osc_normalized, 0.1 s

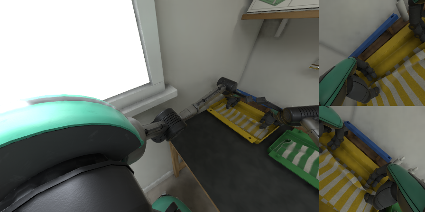R 691 32 31, 0 15 -99, 100 6 1, 22, tips 15 28 124, 24 65 126, 6 66 125, -10 40 63, -21 39 59. L 726 201 29, 4 8 -100, -98 21 -3, 22, tips 15 -29 124, 23 -65 126, 7 -65 126, -10 -40 66, -22 -39 60. Base. Head 50 35. Camera 135 68 514, 41 63 -66, 75 -64 -14

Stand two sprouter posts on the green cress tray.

[0.010, 0.003, 0.005, 0.000, 0.000, 0.000, 0.53, 0.000, 0.000, 0.000, 0.000, 0.000, 0.000, 0.000, 0.000, 0.000, 0.000, -0.001, 0.008, 0.000, 0.000, 0.000, 0.011, -0.001, 0.008, 0.000, 0.000, 0.000, 0.55, 0.000, 0.000, 0.000, 0.000, 0.000, 0.000, 0.000, 0.000, 0.000, 0.000, 0.000, 0.000, 0.000, 0.000, 0.000, 0.000, 0.000, 0.000, 0.000, 0.000]
